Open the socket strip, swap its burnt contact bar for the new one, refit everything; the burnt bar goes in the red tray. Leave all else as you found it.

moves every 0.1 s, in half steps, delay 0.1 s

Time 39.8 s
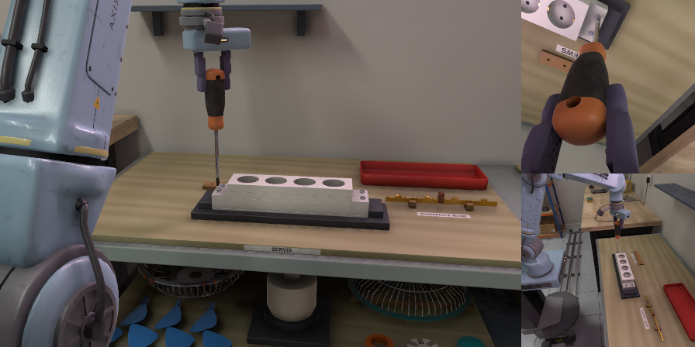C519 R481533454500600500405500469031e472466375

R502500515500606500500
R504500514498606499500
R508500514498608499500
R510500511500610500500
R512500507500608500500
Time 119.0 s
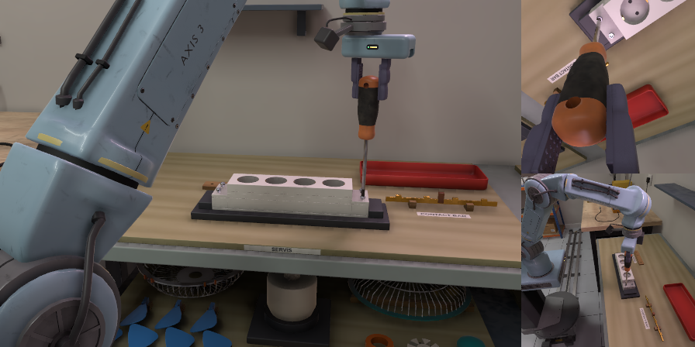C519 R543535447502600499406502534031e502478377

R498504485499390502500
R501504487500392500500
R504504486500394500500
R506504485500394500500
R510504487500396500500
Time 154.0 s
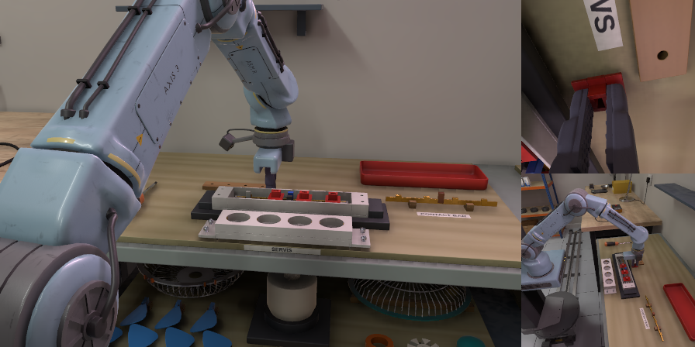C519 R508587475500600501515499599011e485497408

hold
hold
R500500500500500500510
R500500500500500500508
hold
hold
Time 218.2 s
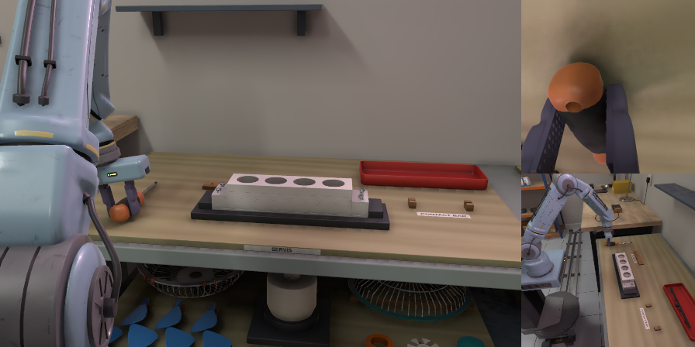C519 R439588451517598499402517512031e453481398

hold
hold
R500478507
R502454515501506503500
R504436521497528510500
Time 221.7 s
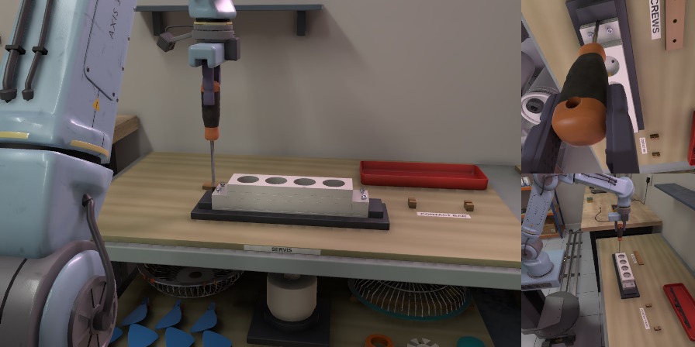C519 R483539462499600501515499599031e469471384

R497510501
hold
R500504500
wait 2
R500494500
R498480499
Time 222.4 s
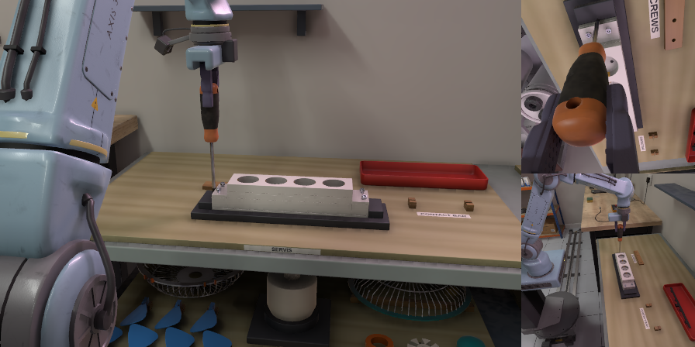C519 R483539462501600501515499599031e469471384

R498466499500496500500
R497462501499486502500
R494474499499454502500
R492488498500420500500e518498492
R489496496500402500500
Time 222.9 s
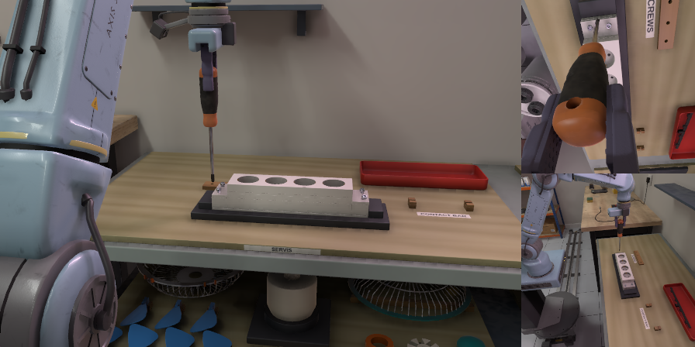C519 R482532462500600501490499599031e470470382

R490498494500396500500
R488496488500394500500
R492496486500396500500
R495498485500396500500
R496500484500394500500
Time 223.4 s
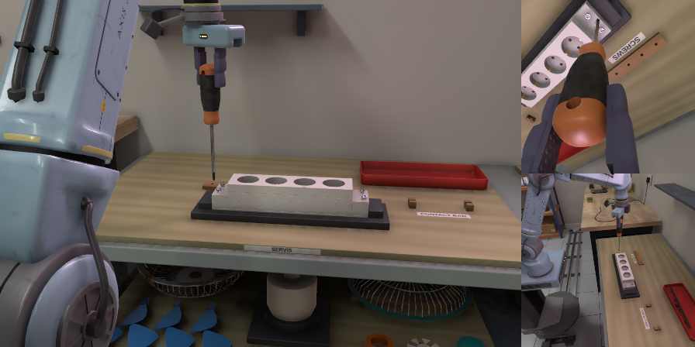C519 R480531459500600501411500546031e474468378

R499498483500396500500
R503498483500398500500
R505500484500400500500
R507500483500400500500
R511498486500400500500
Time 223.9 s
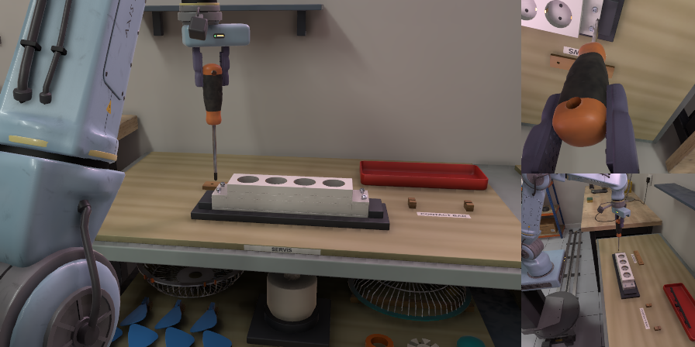C519 R480532455500600501412500453031e478467374

R512498488500400500500
R511500490500400500500
R514500492500398500500e527502490
R516500493500400500500
R516500496500400500500
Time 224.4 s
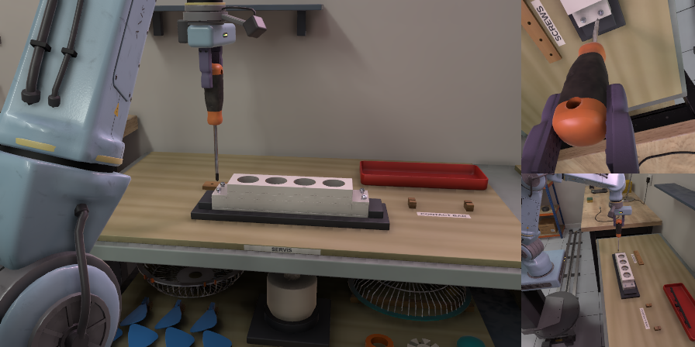C519 R483531452500600501488501401031e484467371

R514500499500398500500
R515500502500402500500
R515502502499406502500
R511502502499424502500
R508504502500446500500
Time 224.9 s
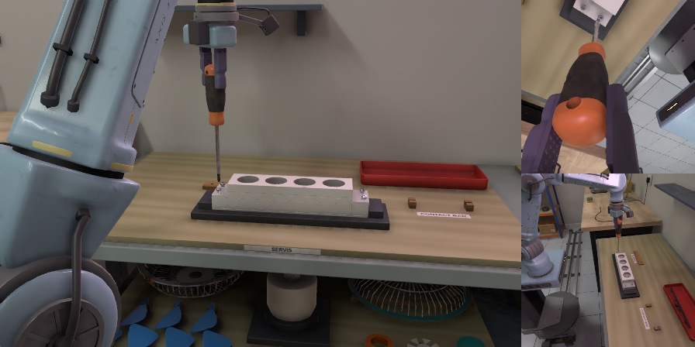C519 R487532452500600500571500429031e490469371

R503504502500470500500
R500502500500488500500
hold
hold
hold
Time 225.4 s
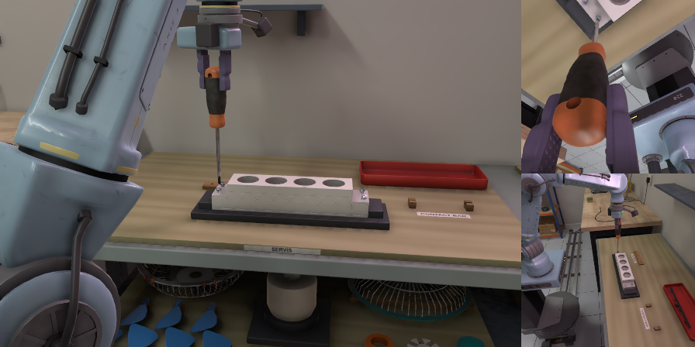C519 R488532452500600500583500445031e491469371

R501504498
R499510497
R499512497
R498512499
R500508500
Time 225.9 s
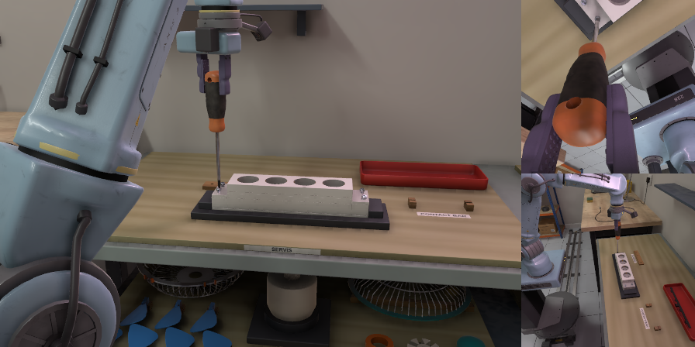C519 R488535451500600500583500445031e491469371

hold
hold
R495504497500542500500
R491504492500586500500
R487504495500602500500
R486504496500604500500e479494499
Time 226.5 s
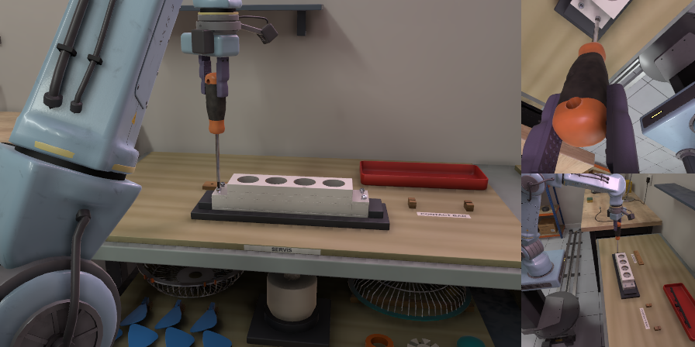C519 R486535450500600501555501416031e487468370

R486504501500604500500
R487504502500604500500
R485504505500606500500
R487504506500604500500
R488504509500604500500
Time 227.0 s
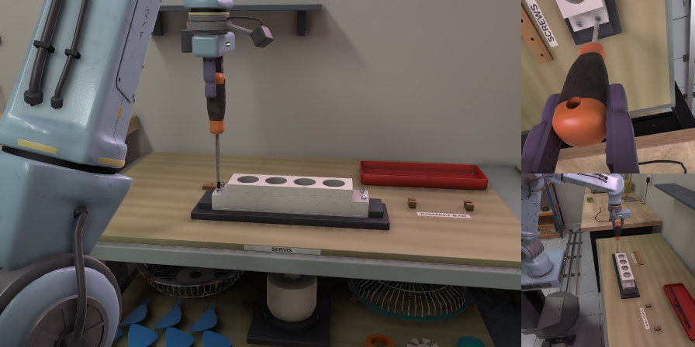C519 R483535451500600501461501408031e481466371

R490504513500604500500
R492504514500606500500
R496504514500606500500
R498504515500604500500
R501504514500604500500
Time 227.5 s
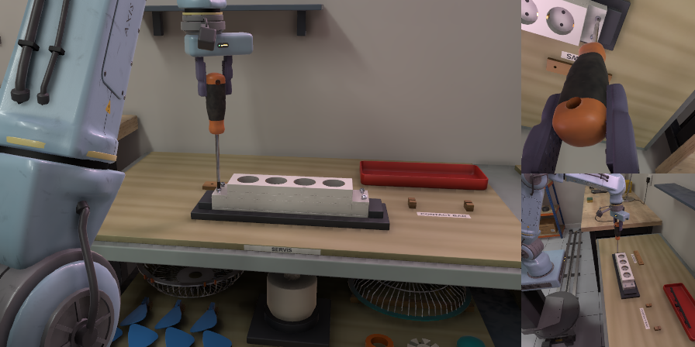C519 R481535453500600501404500471031e477467374

R504504514500606500500
R506504513500606500500
R509504512500610500500e495504513
R513504510500610500500
R515504506500608500500
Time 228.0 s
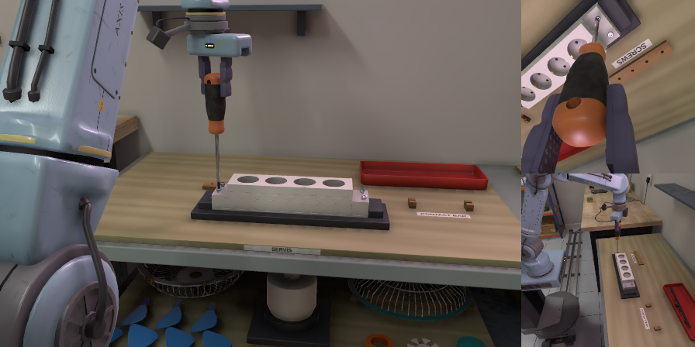C519 R482535457500600501431500573031e473468378

R514504504500608500500
R513504501500610500500
R514504499500610500500
R514504496498610499500
R513504494498610499500
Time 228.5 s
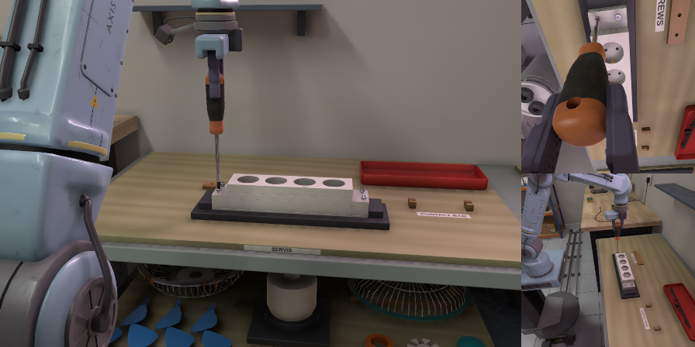C519 R486535457500600501515499599031e470468379

R511504490500608500500
R507504488500608500500
R505504487498608499500
R503504488498608499500
R499504486500606500500e486496492
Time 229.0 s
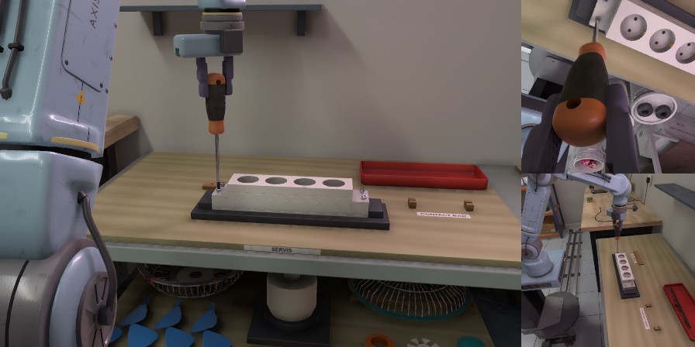C519 R489535454500600500596500528031e464467379

R496504486500606500500
R494504487500606500500
R493500491498582499500
R496492495500540500500
R502488501500488500500
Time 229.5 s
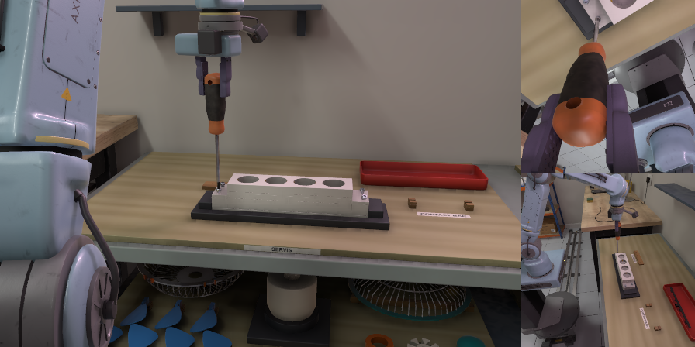C519 R488535452500600500585501447031e460467377

R505490508500438500500
R505498512500408500500
R504500514500398500500
R502500513500398500500
R499500513500396500500
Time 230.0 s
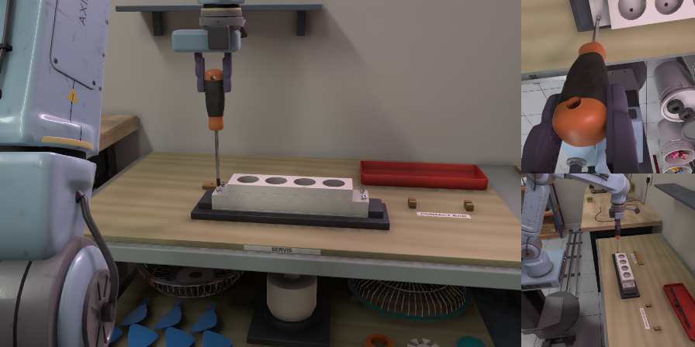C519 R488533453500600501600500503031e463467378

R496498514500392500500
R493500512500392500500
R491502511500394500500
R488500509500392500500
R487498506498394499500
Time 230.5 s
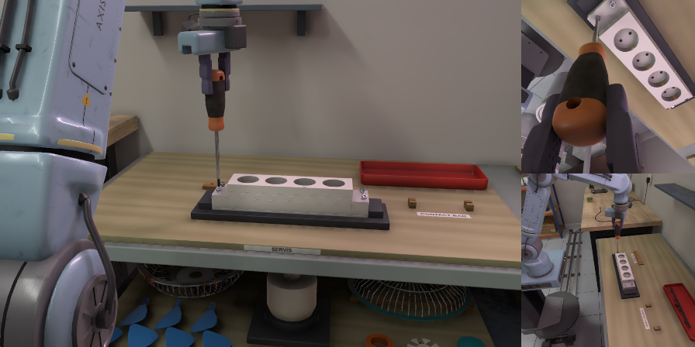C519 R487533457500600501542499591031e469468379

R486500504498394499500
R486500501499392502500
R488500497499394502500e521498492
R487500495500392500500
R488500493500390500500
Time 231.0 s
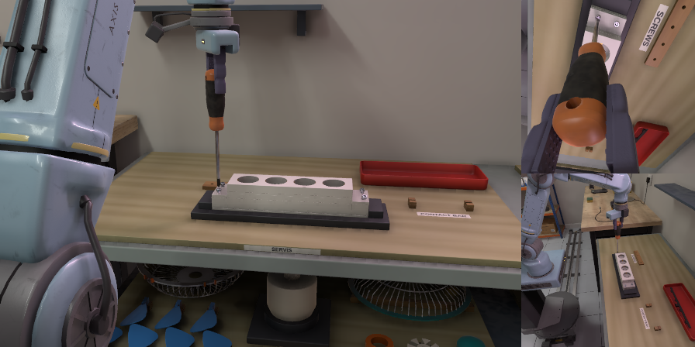C519 R483533457500600500445500584031e473468378

R490500489500394500500
R494500487500394500500
R494498487502394501500
R495498488502396501500
R499500486500398500500
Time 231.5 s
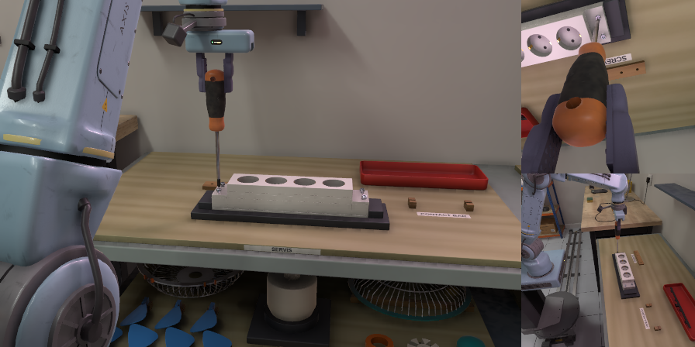C519 R481533455500600501400500497031e476467374

R504500486500400500500
R505500487500396500500
R509500489500398500500
R511500490500398500500
R511500493500400500500
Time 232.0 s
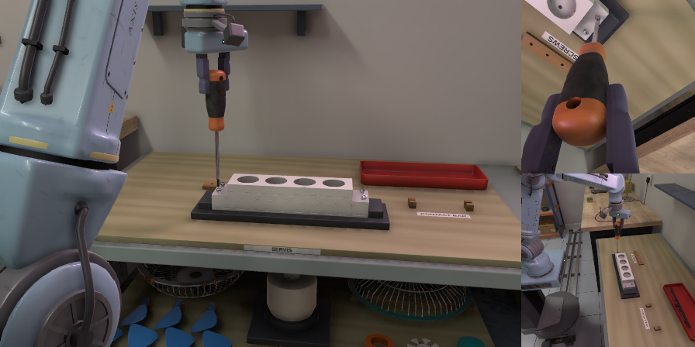C519 R482534451500600501446500416031e480466371

R512500495500400500500
R513500498500400500500e528506496
R514500499502398501500
R515498502502398501500
R511498504500398500500
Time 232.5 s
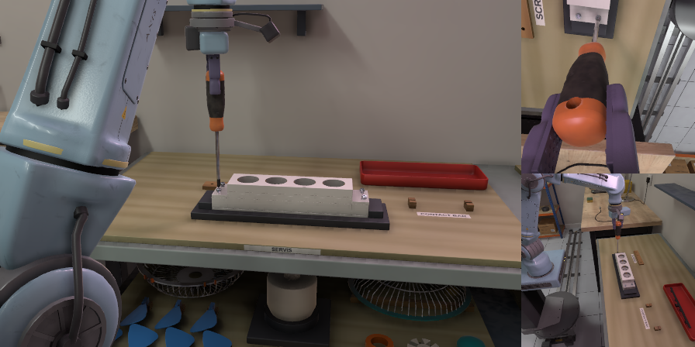C519 R486534450500600501537501407031e487468370

R510500506500398500500
R509506505500432500500
R503512502500474500500
R499512502
R500504500500500500500
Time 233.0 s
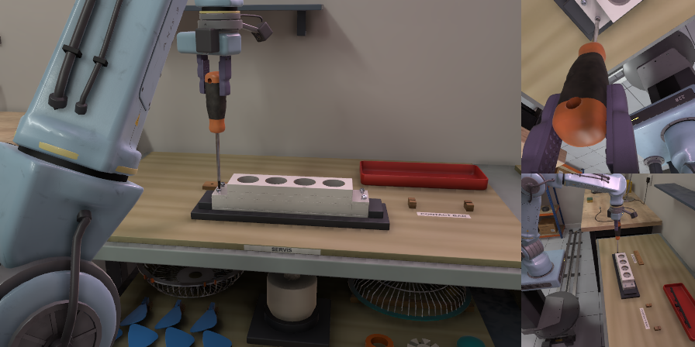C519 R488535451500600501583500445031e491469371

hold
hold
R495504497500544500500
R490504494500588500500
R487504495500602500500
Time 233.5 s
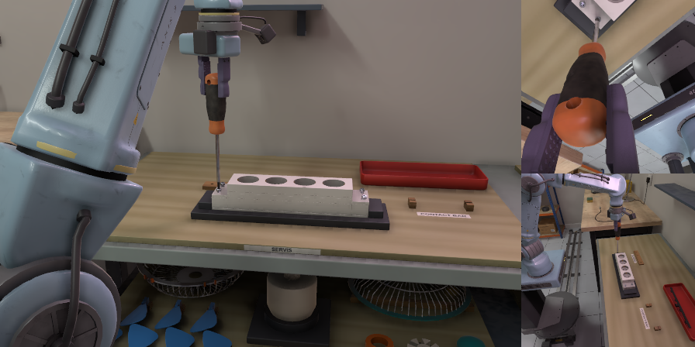C519 R487535451500600501562501422031e489468371

R486504496500606500500
R487504499500606500500
R485504502500604500500
R485504505500606500500
R486504508500604500500
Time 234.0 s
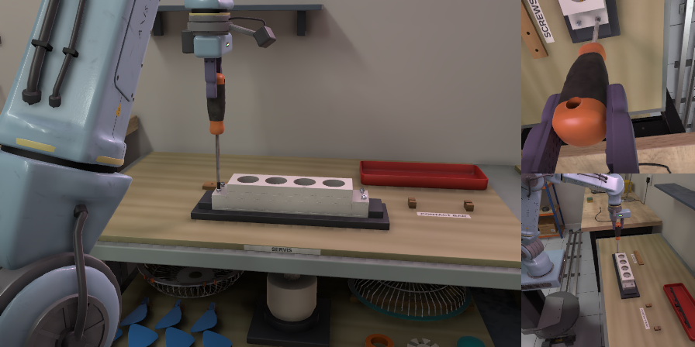C519 R483535450500600501480501402031e483466371

R489504510500606500500e488502509
R491504511500606500500
R495504513502604501500
R496504514500606500500
R498504515500604500500
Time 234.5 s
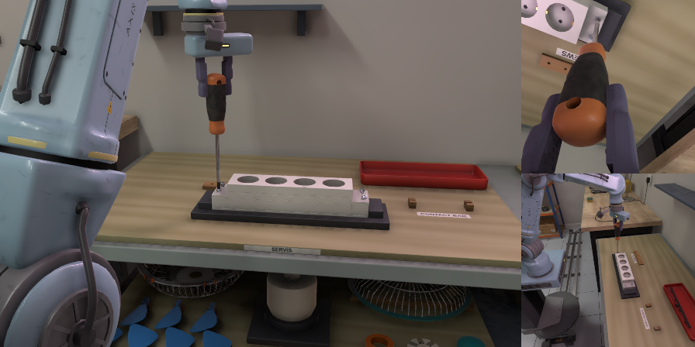C519 R481535453500600501407500462031e478467373

R501504514500604500500
R504504514500608500500
R506504513500610500500
R509504512500610500500
R513504510500610500500
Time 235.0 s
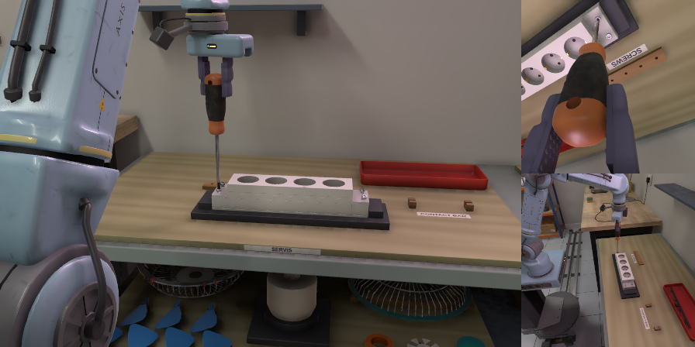C519 R482535457500600501424499565031e473468378

R512504507500610500500
R514504504501610498500
R515504502500612500500
R514504499500610500500
R514504496500610500500e492500502
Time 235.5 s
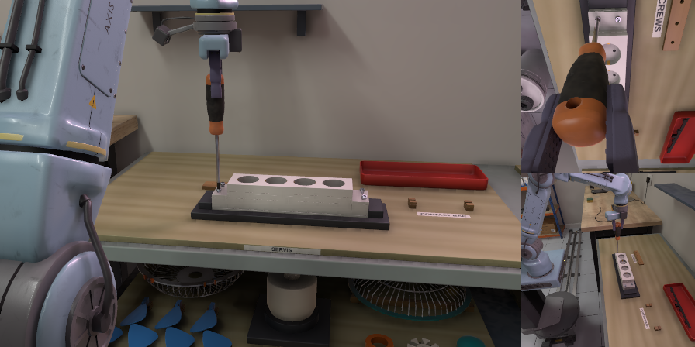C519 R486535458500600501516499599031e469469380

R511504493498610499500e491498499
R511504490500608500500e488498497
R507504488500610500500
R505504487498610499500
R503504488498612499500
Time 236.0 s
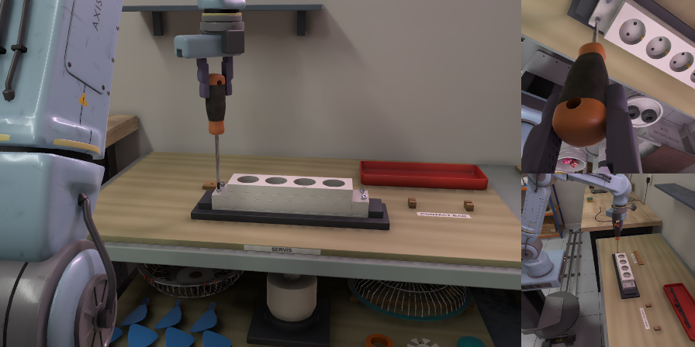C519 R488535455500600500592500539031e465468379

R499504486500610500500
R498504485500608500500
R494504487500608500500
R493500491498584499500
R496492495500540500500
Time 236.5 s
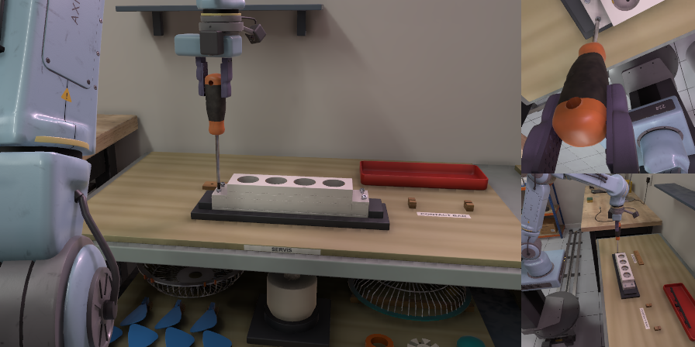C519 R488535452500600500586501449031e460467378

R500488500500488500500
R506490506500438500500
R506498513500406500500
R504500514500396500500
R501498514500392500500
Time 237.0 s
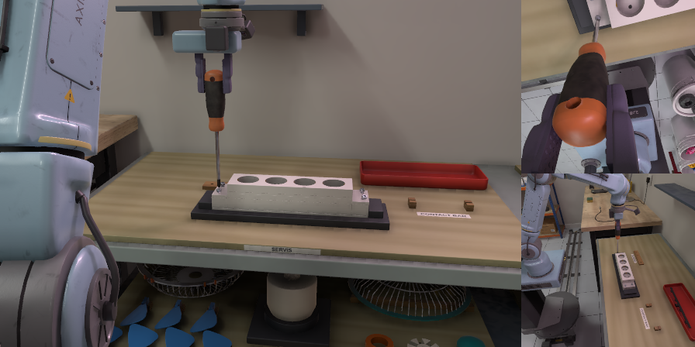C519 R488534453500600500600500494031e462467378

R499500513500394500500
R496500514499394502500
R493500512499392502500
R491500511500392500500
R489498507500394500500e520500498
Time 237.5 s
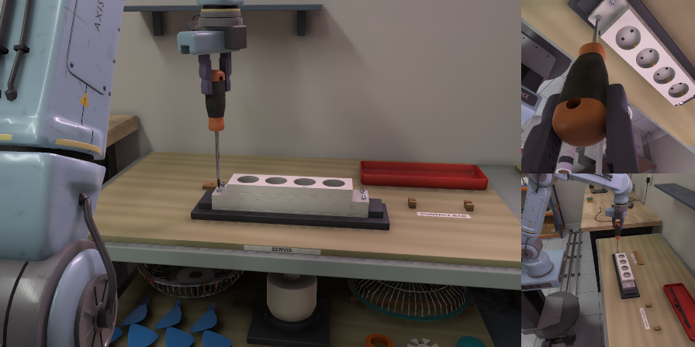C519 R487534457500600500549500587031e467468380

R487500506500394500500
R486500504500394500500
R484500500500394500500
R486500496500392500500
R487500495500392500500
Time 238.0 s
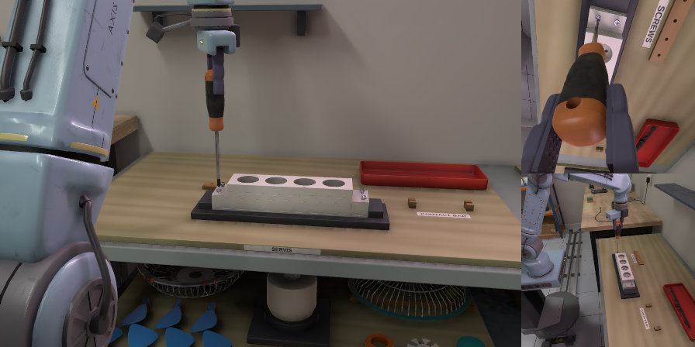C519 R483534457500600501452499587031e472468378

R488500493500394500500
R490500489500394500500
R494500487500392500500
R495498488500394500500
R498498487500396500500
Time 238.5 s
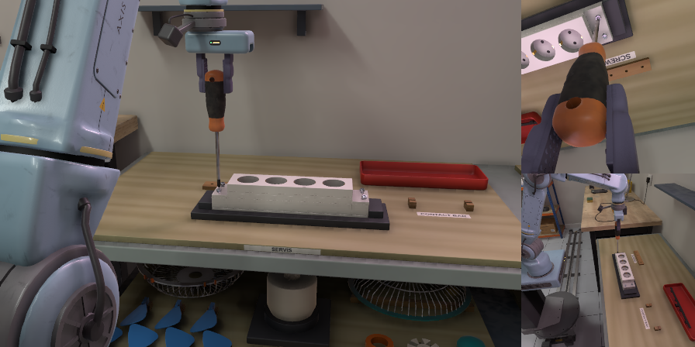C519 R481534455500600501400500505031e475467375

R501500487500398500500
R504500486500398500500
R505500487500396500500
R507500488500398500500e523500488
R510500492500398500500
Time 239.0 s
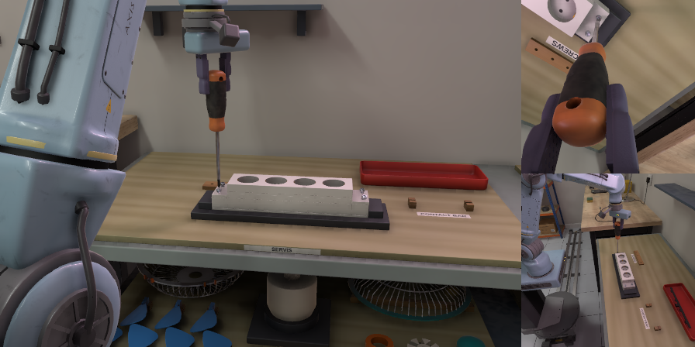C519 R482534451500600501439501420031e479466372

R511500493500398500500
R512500495500400500500
R514500496499402502500
R513500501499400502500
R512498503502398501500
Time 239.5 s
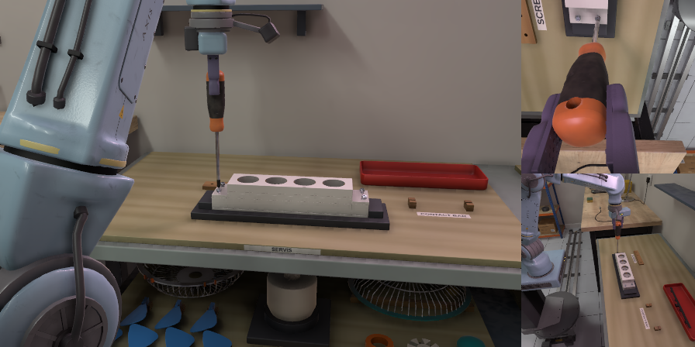C519 R485534450500600500531500405031e485467371

R511498504502398501500
R512500507500402500500
R508508507500436500500
R502512501500478500500
R501510498
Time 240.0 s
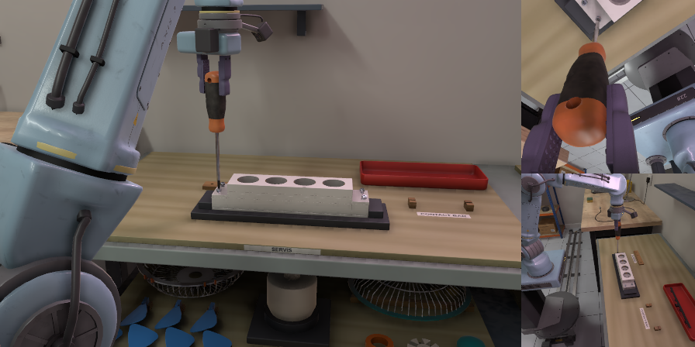C519 R488535451500600501583500445031e490469371

R500504500
hold
hold
R495502497500544500500
R490502494500586500500
R487502495500602500500
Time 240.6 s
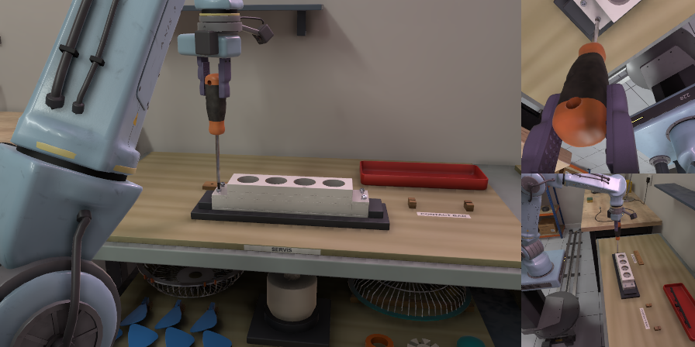C519 R487535451500600501569501427031e488468371

R488504497500602500500
R487504499500602500500e481494500
R485504502500602500500e483496501
R485504505500602500500
R488504509500604500500
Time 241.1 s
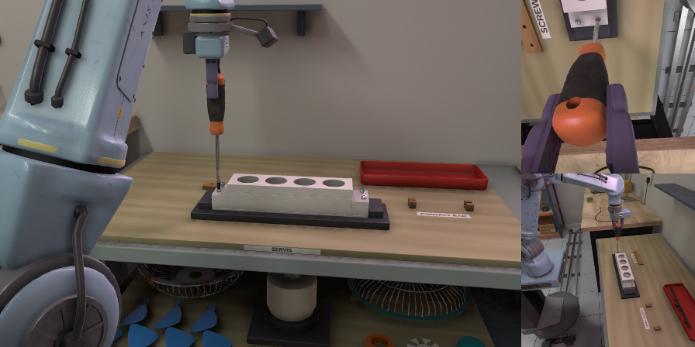C519 R484535450500600501489501401031e483467371

R489504510500604500500
R491504511500602500500
R493504512500600500500
R496504514500604500500
R501504514500604500500
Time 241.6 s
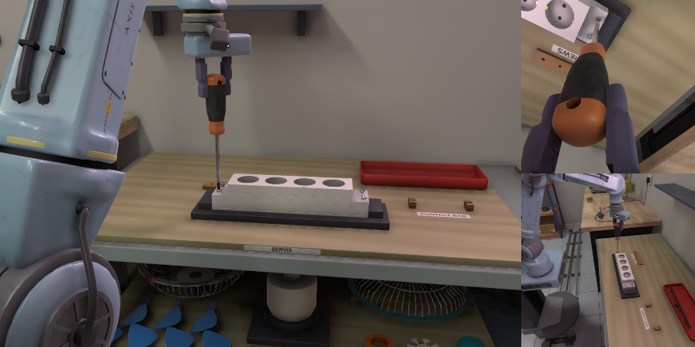C519 R481535453500600501407500462031e476467374

R502504515500604500500
R505504515500606500500
R506504513500606500500
R509504512501606498500
R511504509501608498500
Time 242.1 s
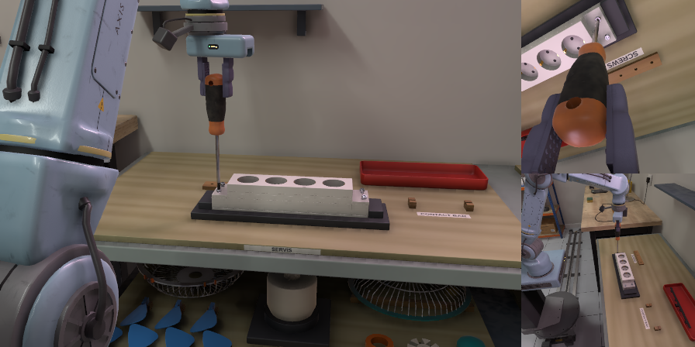C519 R482535456500600501418500558031e472468378

R514504508500608500500e495504509
R516504505500606500500
R515504502500606500500
R514504499501606498500
R514504496500606500500
